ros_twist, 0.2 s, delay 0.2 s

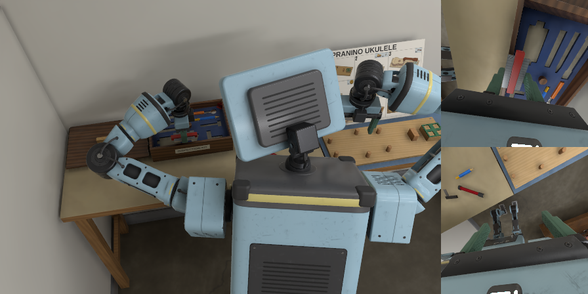R 322 -174 272, 0 0 -100, 0 -100 0, 110. L 404 372 112, 0 0 -100, 97 23 0, 41. Base. Camera -486 137 1183, 62 7 -79, 8 -100 -3

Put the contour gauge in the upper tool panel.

right_twist: {linear: {x: 0.000, y: 0.000, z: 0.000}, angular: {x: 0.00, y: 0.00, z: 0.00}}
right_gripper: {position: 0.110}
left_twist: {linear: {x: 0.019, y: 0.072, z: -0.082}, angular: {x: 0.00, y: 0.00, z: 0.00}}
left_gripper: {position: 0.037}
cmd_vel: {linear: {x: 0.000, y: 0.000}, angular: {z: 0.00}}
